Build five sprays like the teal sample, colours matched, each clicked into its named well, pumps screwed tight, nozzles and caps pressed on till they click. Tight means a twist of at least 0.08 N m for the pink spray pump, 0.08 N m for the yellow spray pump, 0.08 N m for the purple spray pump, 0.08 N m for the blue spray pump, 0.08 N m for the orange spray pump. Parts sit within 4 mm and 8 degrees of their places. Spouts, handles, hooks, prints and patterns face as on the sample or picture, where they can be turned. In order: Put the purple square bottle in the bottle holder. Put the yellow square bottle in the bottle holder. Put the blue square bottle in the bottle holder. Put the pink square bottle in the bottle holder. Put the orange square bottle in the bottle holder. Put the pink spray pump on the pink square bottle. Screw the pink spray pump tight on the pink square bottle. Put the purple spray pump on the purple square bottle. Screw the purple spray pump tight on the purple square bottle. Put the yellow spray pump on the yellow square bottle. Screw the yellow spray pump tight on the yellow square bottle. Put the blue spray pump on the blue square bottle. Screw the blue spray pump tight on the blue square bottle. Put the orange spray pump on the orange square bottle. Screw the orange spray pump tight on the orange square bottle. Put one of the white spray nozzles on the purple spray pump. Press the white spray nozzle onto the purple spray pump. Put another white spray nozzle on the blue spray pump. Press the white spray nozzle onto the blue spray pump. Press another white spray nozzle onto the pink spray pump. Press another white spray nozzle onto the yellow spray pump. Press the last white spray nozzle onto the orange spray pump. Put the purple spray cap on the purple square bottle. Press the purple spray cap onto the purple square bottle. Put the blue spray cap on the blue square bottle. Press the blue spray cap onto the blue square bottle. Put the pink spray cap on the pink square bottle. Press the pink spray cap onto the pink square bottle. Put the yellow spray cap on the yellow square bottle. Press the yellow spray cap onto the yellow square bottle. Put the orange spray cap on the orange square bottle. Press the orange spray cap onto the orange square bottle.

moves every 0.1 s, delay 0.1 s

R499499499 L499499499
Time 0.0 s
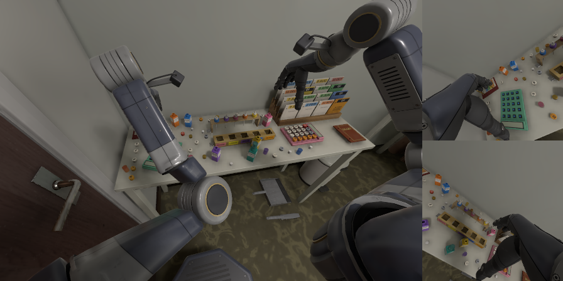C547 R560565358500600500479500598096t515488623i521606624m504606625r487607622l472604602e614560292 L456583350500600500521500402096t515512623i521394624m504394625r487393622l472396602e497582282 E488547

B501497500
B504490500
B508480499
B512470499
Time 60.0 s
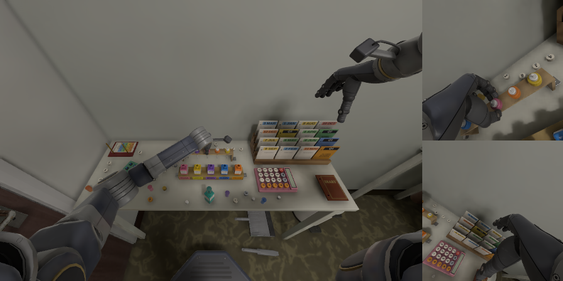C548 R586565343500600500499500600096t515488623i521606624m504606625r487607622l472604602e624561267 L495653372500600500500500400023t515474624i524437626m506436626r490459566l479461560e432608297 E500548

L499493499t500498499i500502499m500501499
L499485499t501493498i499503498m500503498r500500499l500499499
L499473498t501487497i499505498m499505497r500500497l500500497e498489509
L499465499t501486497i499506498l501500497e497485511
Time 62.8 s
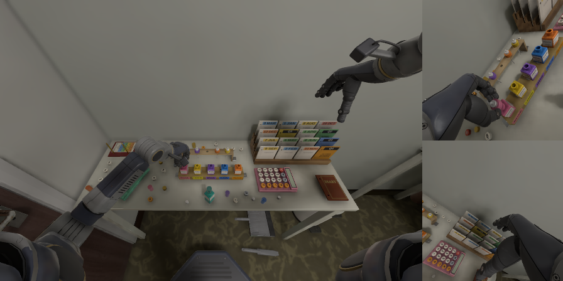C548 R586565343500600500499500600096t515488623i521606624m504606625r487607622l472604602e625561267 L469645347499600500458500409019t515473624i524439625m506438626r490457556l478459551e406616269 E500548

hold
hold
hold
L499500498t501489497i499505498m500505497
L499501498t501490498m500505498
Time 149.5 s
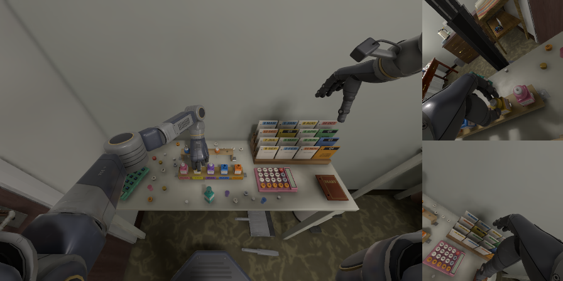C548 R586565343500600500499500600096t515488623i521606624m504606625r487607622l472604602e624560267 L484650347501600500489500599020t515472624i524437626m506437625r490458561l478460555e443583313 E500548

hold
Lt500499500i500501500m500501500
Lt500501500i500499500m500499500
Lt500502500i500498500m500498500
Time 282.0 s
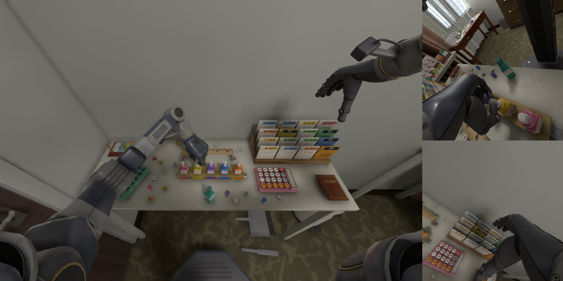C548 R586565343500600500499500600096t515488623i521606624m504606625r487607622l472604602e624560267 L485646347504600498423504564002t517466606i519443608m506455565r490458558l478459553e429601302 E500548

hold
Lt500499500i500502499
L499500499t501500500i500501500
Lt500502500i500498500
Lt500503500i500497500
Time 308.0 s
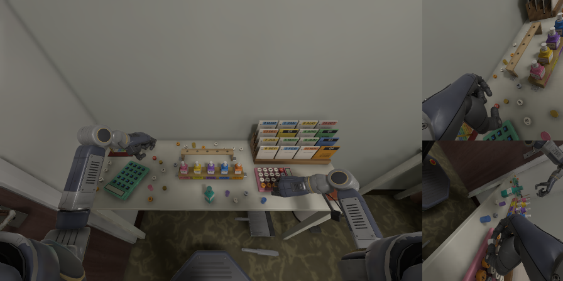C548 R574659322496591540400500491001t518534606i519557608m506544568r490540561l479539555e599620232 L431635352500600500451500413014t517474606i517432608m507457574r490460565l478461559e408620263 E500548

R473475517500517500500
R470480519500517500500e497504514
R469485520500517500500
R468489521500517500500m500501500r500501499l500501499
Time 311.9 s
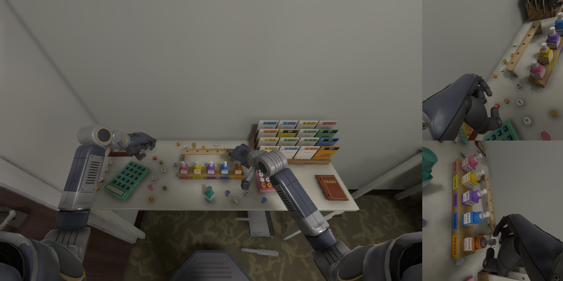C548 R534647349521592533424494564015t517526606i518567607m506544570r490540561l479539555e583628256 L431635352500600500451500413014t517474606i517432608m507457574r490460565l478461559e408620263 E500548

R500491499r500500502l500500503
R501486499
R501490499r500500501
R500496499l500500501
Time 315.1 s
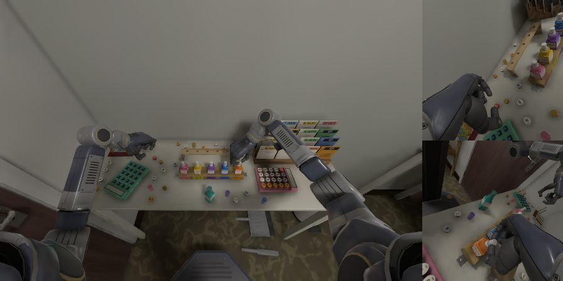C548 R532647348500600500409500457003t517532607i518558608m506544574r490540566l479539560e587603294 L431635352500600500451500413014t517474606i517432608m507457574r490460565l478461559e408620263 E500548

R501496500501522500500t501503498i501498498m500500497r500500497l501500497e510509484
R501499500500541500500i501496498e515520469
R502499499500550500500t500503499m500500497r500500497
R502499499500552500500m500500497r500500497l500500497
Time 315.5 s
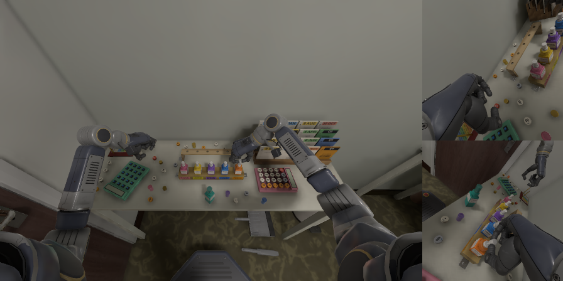C548 R533646348501600500400501498002t518533606i519557608m506544571r491540563l479539557e591608287 L431636352500600500451500413014t517474606i517432608m507457574r490460565l478461559e408620262 E500548

R501499499500552500500m500500497
R500499499500551500500m500500497r500501497
R501499499501551500500m500500497l500501498
R502500499501552500500
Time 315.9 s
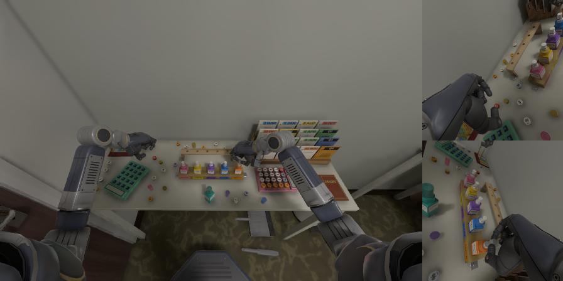C548 R533646348501600500428501569002t518534606i519557608m506544568r491540560l479539554e590620271 L431635352500600500451500413014t517474606i517432608m507457574r490460565l478461559e408620263 E500548

R501500498500552500500r499501499
R501500498500548499500e478509500
R501500498500530499500
hold
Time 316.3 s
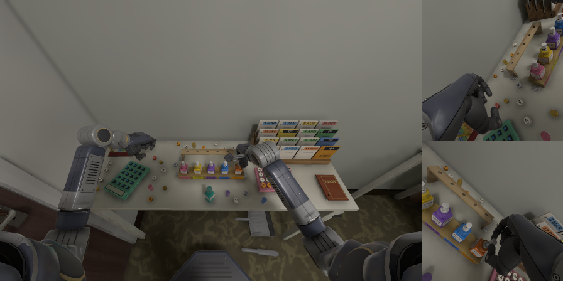C548 R534645348500600500491500600002t518534606i519557608m506544566r490541559l479540553e580628265 L431635352500600500451500413014t517474606i517432608m507457574r490460565l478461559e408620263 E500548

hold
R501500499
R500500499500500499500
R500502499501500498500
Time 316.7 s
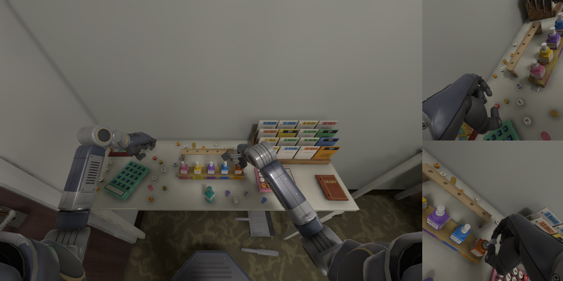C548 R534646348500600500495500600002t518534606i519557608m506544566r490541559l479540553e578628265 L431636352500600500451500413014t517474606i517432608m507457574r490460565l478461559e408620263 E500548

R500503498502500498500
R501503498502500499500
R501502499
R501501499
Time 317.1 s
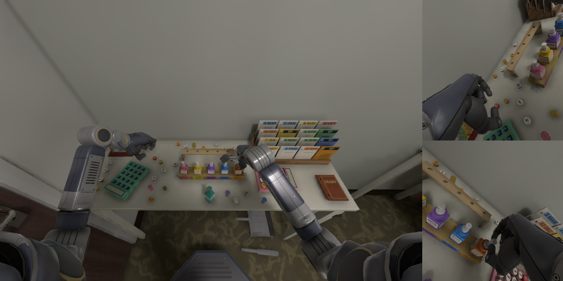C548 R534647348503600502495498600002t518534606i519557608m506544566r490541559l479540553e578628263 L431636352500600500451500413014t517474606i517432608m507457574r490460565l478461559e408620263 E500548

hold
R500500499
hold
Rl500501500
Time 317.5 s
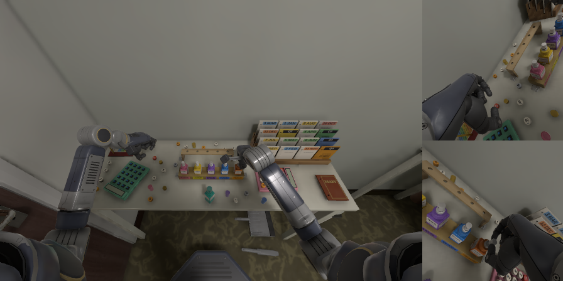C548 R534647348503600502495498600002t518534606i519557608m506544566r490541559l479540553e578629263 L431636352500600500451500413014t517474606i517432608m507457574r490460565l478461559e408620263 E500548

Rt500501500i500499500l500501500
Rt500499500i500501500l500499500
Rt500497500i500502500l500499500
Rt500496501i500503500
Rt500495501i500504499
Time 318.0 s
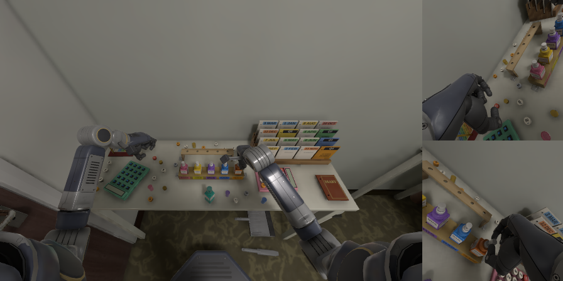C548 R534647348503600502495498600004t518533606i519559608m506544566r490541559l478540553e578629263 L431636352500600500451500413014t517474606i517432608m507457574r490460565l478461559e408620263 E500548

Rt500495500i499508500m500500504r500499503l501500502
Rm500500506r500498503l501499503
Rm500500506r501498504l501499505
Rm500500504r500499503
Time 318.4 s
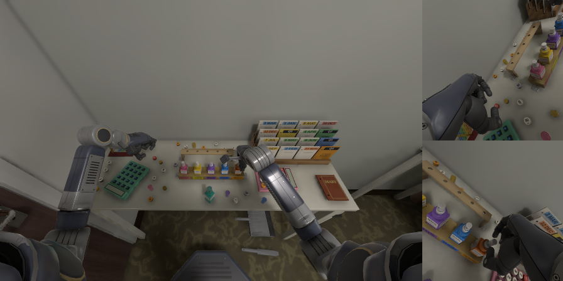C548 R534647348503600502495498600013t518527607i518566608m506544569r490540561l478539555e578629263 L431636352500600500451500413014t517474606i517432608m507457574r490460565l478461559e408620263 E500548

R501498499m500500503
R501491499r500500502l500500501
R500485499l500500501
R500489499r500500502
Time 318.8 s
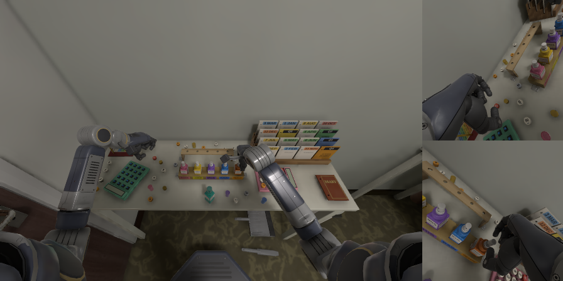C548 R534647348503600502495498600014t518526606i518567608m506543574r490539564l479539558e578628264 L431636352500600500451500413014t517474606i517432608m507457574r490460565l478461559e408620263 E500548

Rr500501501
Rr500501501
hold
R501500500500500499500
R500501507497500495500
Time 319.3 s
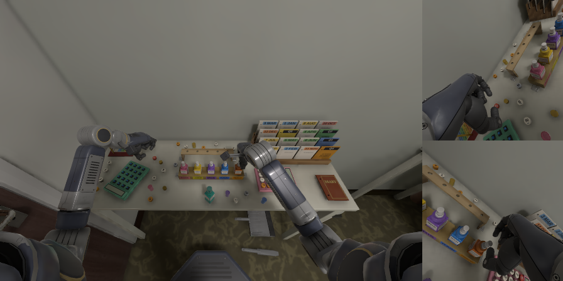C548 R534643348503600502495498600014t518526606i518567608m506544574r490540566l479539559e578627266 L431636352500600500451500413014t517474606i517432608m507457574r490460565l478461559e408620263 E500548

R499502514494500492500
R499502511495500494500
R500503503
R501505498498500500500
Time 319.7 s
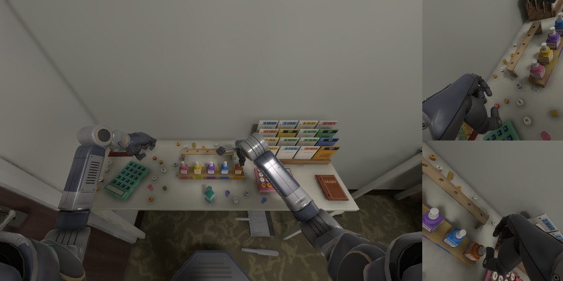C548 R534644352511599496495505600014t518526606i518567608m506544574r490540566l479539559e579623275 L431636352500600500451500413014t517474606i517432608m507457574r490460565l478461559e408620263 E500548

R502508497495500500500t499500500
R502510498494501500500
R502512498494501500500t499499502
R502514498495500499500
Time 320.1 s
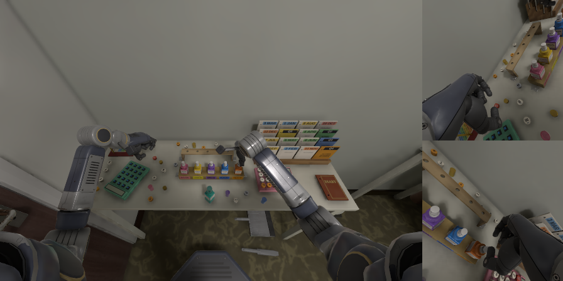C548 R534646352511599490496510599013t517528604i518567608m506544574r490540566l479539559e579622277 L431635352500600500451500413014t517474606i517432608m507457574r490460565l478461559e408620263 E500548

R502515498495500499500t500498504
R503514498t500497504
R503516498498500500500t500496505
hold
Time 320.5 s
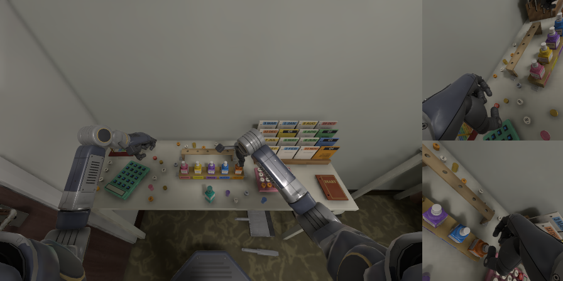C548 R534648352511598485496516599012t517529603i518567608m506544574r490540566l479539559e579621280 L431636352500600500451500413014t517474606i517432608m507457574r490460565l478461559e408620264 E500548

R503514499501500499500t500495507
R503509500506500500500t500495508e503507487
R502502501510500500500t501494508
R502494501513499500500t501495508
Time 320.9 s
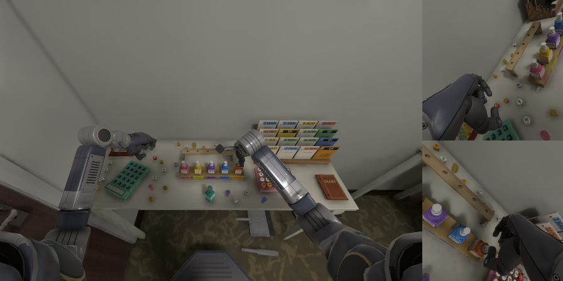C548 R534648352511599488495513599013t517528603i518567608m506544574r490540566l479539559e579622279 L431636353500600500451500413014t517474606i517432608m507457574r490460565l478461559e409620264 E500548

R502488500513499501500t500495507
R501489499508499501500
Rt499500500
R500498498501500500500t500504496
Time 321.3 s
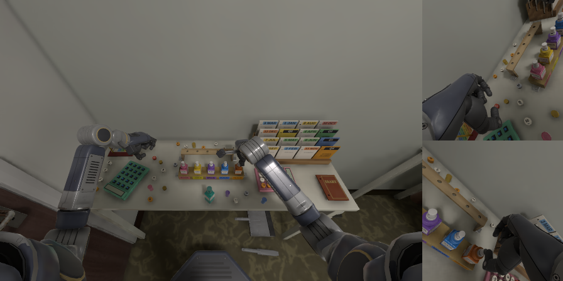C548 R534643352510599503494498600018t517522611i518567608m506544574r490540566l479539559e579624272 L431635352500600500451500413014t517474606i517432608m507457574r490460565l478461559e408620263 E500548

Rt500504495
R500499499
R500495499
R500491499
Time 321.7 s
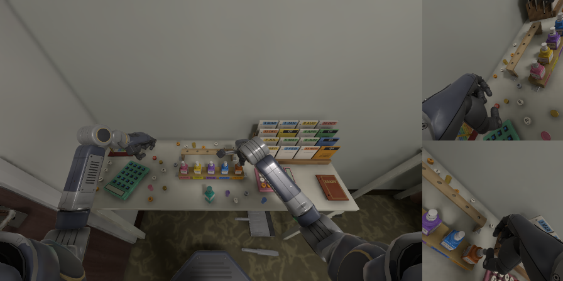C548 R534643352510599504494497600015t517526607i518567608m506544574r490540566l479539559e579625272 L431635352500600500451500413014t517474606i517432608m507457574r490460565l478461559e408620263 E500548

R501493499
hold
hold
hold
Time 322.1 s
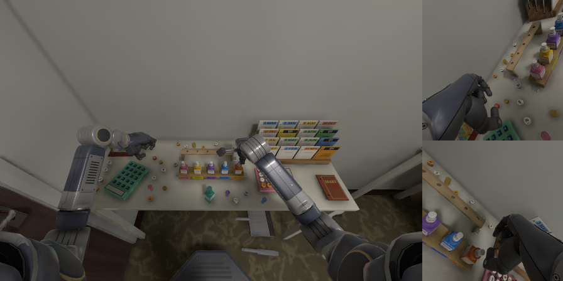C548 R534641352510599504494497600014t517526606i518567608m506544574r490540566l479539559e580624273 L431635352500600500451500413014t517474606i517432608m507457574r490460565l478461559e408620263 E500548

Re505496503
Re511492507
Re514489509
hold
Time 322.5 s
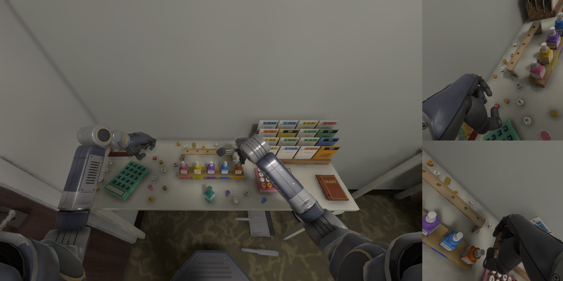C548 R534641352510599504494497600014t517526606i518567608m506544574r490540566l479539559e582622274 L431635352500600500451500413014t517474606i517432608m507457574r490460565l478461559e408620263 E500548

Re505495503
hold
hold
R494500485500498501500t500498500i499502500
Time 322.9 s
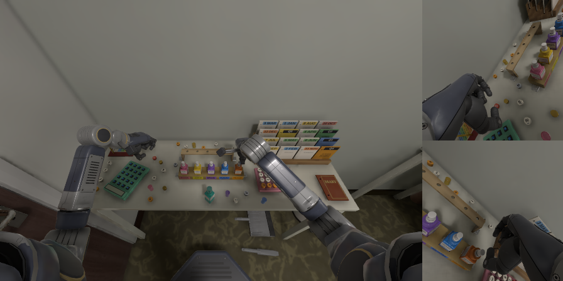C548 R534641352510599504494497600014t517526606i518567608m506544574r490540566l479539559e585620276 L431635352500600500451500413014t517474606i517432608m507457574r490460565l478461559e408620263 E500548

R488500470500496502500t500496500i499504499
R484503460499495502500
R482508456498494503500e493515469
R482517456498493503500i500501500e492516460
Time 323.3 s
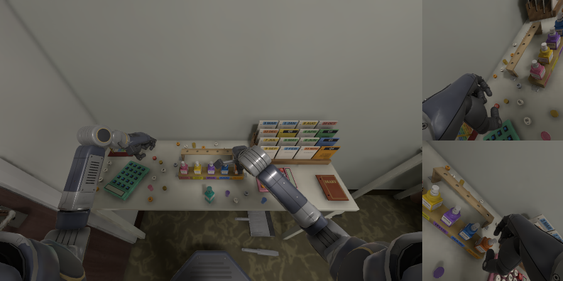C548 R528642339507600503488497599020t517523606i517571607m506544574r490540566l479539559e583625268 L431635352500600500451500413014t517474606i517432608m507457574r490460565l478461559e408620263 E500548

R484526461498493503500e492515455
R487535470498493503500e501507461
R491540479498494503500e515497475
R496537488498495503500e519493488
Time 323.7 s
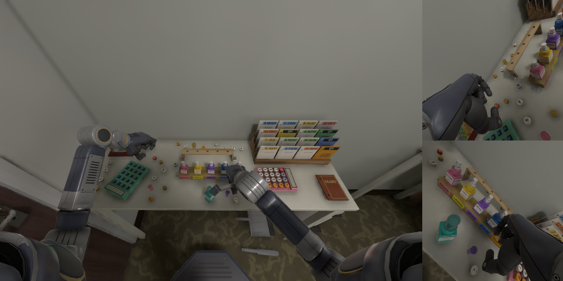C548 R522652326503600502479499598020t517522606i517572607m506544574r490540566l479539559e581630251 L431635352500600500451500413014t517474606i517432608m507457574r490460565l478461559e408620263 E500548

R499529494499496502500
R500516497
R501505498
hold
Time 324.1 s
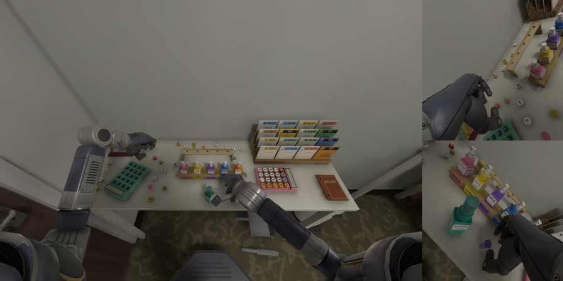C548 R520665322500600501474500597020t517522606i517572607m506544574r490540566l479539559e587627247 L431635352500600500451500413014t517474606i517432608m507457574r490460565l478461559e408620263 E500548

hold
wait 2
R500508499t500505500i500495500
R500515499499500500500
R500514499
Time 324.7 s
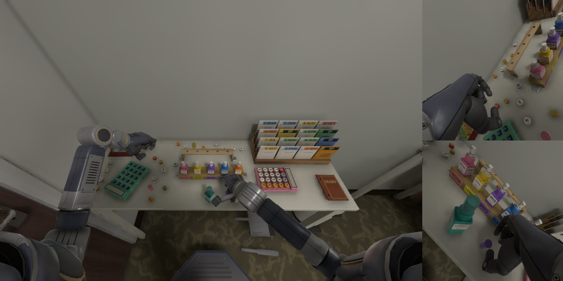C548 R520666322500600500474500596019t517523606i517571607m506544574r490540566l479539559e588627247 L431635352500600500451500413014t517474606i517432608m507457574r490460565l478461559e408620263 E500548

R500509499i500495500
R501505499t500501500
Rt500501500i500495500
Rt500503500i500495500
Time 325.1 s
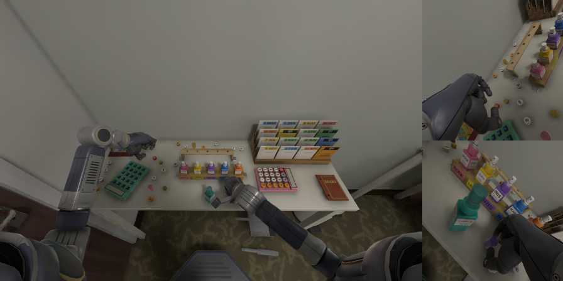C548 R520671322500600499474501597012t517528606i518564608m506544574r490540566l479539559e588627247 L431635352500600500451500413014t517474606i517432608m507457574r490460565l478461559e408620263 E500548

Rt500504500i500495500
Rt500502500i500499500
R500499499t501502498i501497498m500500499
R500493499t501506496i501494496m500500497r500500497l501501498
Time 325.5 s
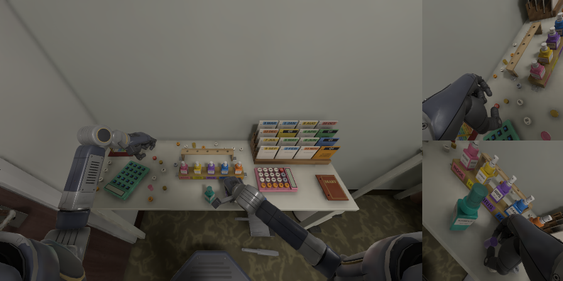C548 R520671322500600499474501597008t517529607i518561608m507544574r490540566l479539559e588627247 L431635352500600500451500413014t517474606i517432608m507457574r490460565l478461559e408620263 E500548

R500485500500499500500t501509496i502491495
R498470502500492500500t500507497m500500497l501501497
R497457504500485500500t501508497i502490496m500500497r500500497
R493453510500483500500m500500497l500500498
